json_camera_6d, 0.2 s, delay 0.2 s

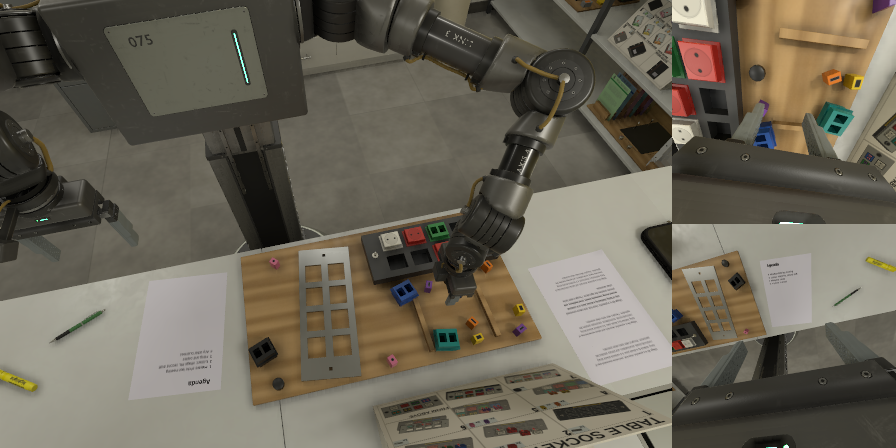R -379 33 604, 4 55 84, -98 20 -8, 110. L 256 148 896, 4 54 84, 9 83 -55, 54. Base. Camera 935, -4 -55 -84
{"right": {"position": [-0.379, 0.033, 0.604], "rotation": [0.204, 0.814, -0.543, -0.978, 0.195, -0.075], "gripper": 0.110}, "left": {"position": [0.256, 0.148, 0.896], "rotation": [0.995, -0.097, 0.015, 0.090, 0.833, -0.546], "gripper": 0.054}, "base": [0.000, 0.000, 0.000]}

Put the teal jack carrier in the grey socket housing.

{"right": {"position": [-0.379, 0.033, 0.604], "rotation": [0.204, 0.815, -0.543, -0.978, 0.196, -0.075], "gripper": 0.110}, "left": {"position": [0.251, 0.231, 0.855], "rotation": [0.999, -0.048, -0.022, 0.028, 0.838, -0.544], "gripper": 0.054}, "base": [0.000, 0.000, 0.000]}
